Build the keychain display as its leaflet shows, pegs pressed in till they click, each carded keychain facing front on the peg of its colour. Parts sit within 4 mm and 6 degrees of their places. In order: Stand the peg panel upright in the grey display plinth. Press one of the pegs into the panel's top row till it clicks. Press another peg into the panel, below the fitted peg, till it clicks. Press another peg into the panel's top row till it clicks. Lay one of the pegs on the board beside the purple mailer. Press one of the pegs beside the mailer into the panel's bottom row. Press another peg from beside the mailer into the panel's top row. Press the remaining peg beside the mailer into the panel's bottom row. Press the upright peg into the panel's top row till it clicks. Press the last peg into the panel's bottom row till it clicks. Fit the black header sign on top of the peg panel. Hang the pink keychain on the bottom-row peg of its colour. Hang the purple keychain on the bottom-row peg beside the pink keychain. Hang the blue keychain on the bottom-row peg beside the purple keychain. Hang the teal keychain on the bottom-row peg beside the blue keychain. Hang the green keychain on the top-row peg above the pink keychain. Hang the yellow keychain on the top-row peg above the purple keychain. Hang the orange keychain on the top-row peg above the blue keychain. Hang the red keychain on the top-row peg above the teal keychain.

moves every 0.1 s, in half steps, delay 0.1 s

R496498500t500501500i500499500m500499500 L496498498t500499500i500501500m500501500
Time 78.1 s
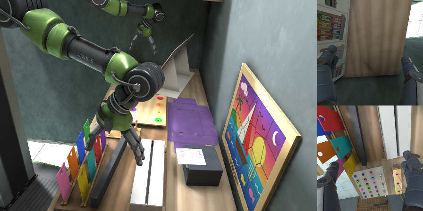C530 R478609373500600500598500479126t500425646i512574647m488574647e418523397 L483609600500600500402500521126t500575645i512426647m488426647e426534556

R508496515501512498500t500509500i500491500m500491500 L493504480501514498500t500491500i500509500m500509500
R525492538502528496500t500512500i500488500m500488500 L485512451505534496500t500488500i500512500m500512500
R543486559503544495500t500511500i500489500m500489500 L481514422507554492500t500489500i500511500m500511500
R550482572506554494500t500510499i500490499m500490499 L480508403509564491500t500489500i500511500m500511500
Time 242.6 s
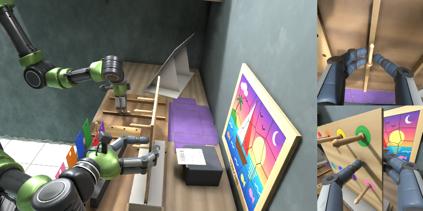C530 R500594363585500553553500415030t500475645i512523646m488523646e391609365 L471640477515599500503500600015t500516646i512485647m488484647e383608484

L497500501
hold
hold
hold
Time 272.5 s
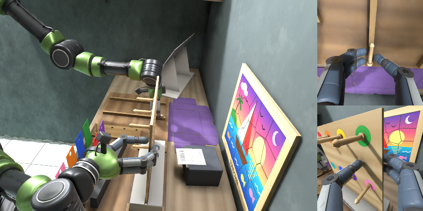C530 R500594363585500553553500415031t500475645i512523646m488523647e390609365 L508639475514599498510500600016t500517646i512484646m488484646e414581479

hold
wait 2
Lt500495500i500504500m500505500
hold
Lt500495500i500504500m500505500
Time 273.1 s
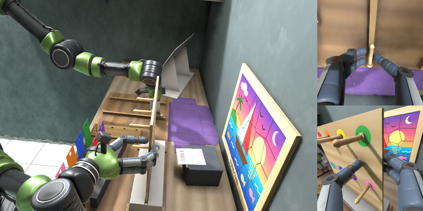C530 R500594363585500553553500415031t500475645i512523646m488523647e390609365 L508640475514599498510500600014t500516646i512485646m488485647e414581479

Lt500494500i500504500m500505500
Lt500495500i500504500m500505500
Lt500499499i500499500m500501499
L496500503t500496498i500502499m500503498
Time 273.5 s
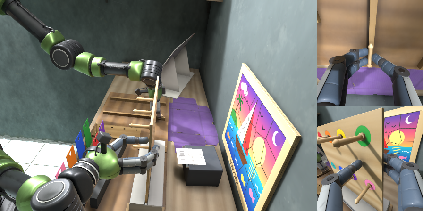C530 R500594363585500553553500415031t500475645i512523646m488523647e390609365 L508640475514599498510500600005t500511646i512488647m488489647e414581479

Lt500493496i500505498m500505497
L498492504m500505498
L496482500498500499500
L491464484491500500500
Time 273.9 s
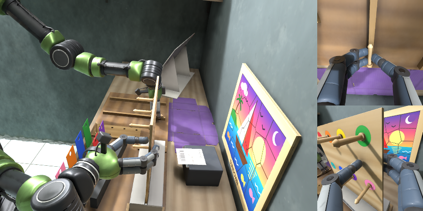C530 R500594363585500553553500415031t500475645i512523646m488523647e390609365 L508640475514599498510500600004t500510645i512488646m488489646e414581479

L484450462478500502500
L472444426460500503500m500505498
L462446393443500505500
L451450371430500508500
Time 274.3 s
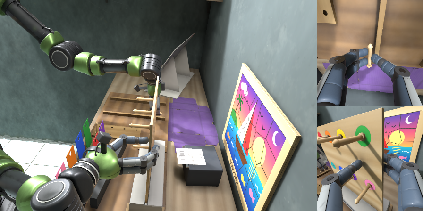C530 R500594363585500553553500415031t500475645i512523646m488523647e390609365 L506634470513599489509509599004t500510645i512488646m488489646e413583479

L447452362425500508500
L446450360423500508500
L447450358421500507500
L450450357421500507500
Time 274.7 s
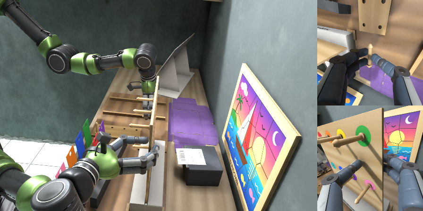C530 R500594363585500553553500415031t500475645i512523646m488523647e390609365 L499626448510588454508546589004t500510645i512488646m488489646e409587479

L454450357421498507500
L462450355421498507500
L471450355421498507500
L484452362425498508500
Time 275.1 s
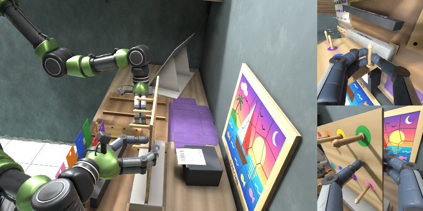C530 R500594363585500553553500415031t500475645i512523646m488523647e390609365 L492618424508562422505578562004t500510645i512488646m488489646e405591479

L498456376433498507500
L517468414452498504500
L530480453
L528490481488498501500
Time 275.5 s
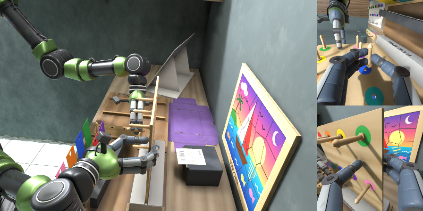C530 R500594363585500553553500415031t500475645i512523646m488523647e390609365 L490611404506530405502595531004t500510645i512488646m488489646e405591477

hold
hold
Lt500495498i500506497
hold
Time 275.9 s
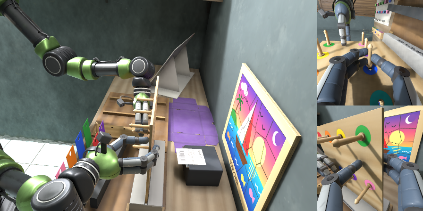C530 R500594363585500553553500415031t500475645i512523646m488523647e390609365 L494610401507526404501597526004t500510645i512488646m488489646e408588476

hold
L498502504500504496500
L502506505499506490500
L503506506
